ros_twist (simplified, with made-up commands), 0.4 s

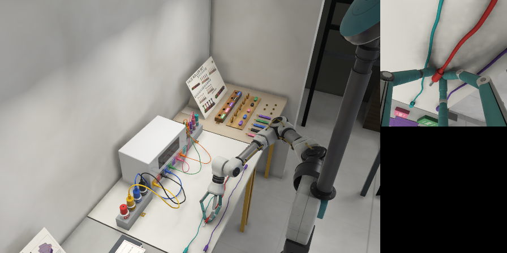R 431 -66 864, -4 51 -86, -100 6 8, 10, tips 0 -24 200, 4 2 200, -5 2 200. Base. Camera 20 981 2341, 35 -70 -62, -90 -44 0

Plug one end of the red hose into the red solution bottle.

twist: {linear: {x: 0.000, y: 0.000, z: 0.030}, angular: {x: -0.03, y: -0.03, z: 0.03}}
gripper: {position: 0.050}
thumb: {thumb_x: 0.000, thumb_y: 0.069, thumb_z: -0.029}
index: {index_x: -0.078, index_y: -0.045, index_z: -0.056}
middle: {middle_x: 0.078, middle_y: -0.045, middle_z: -0.057}
cmd_vel: {linear: {x: 0.000, y: 0.000}, angular: {z: 0.000}}
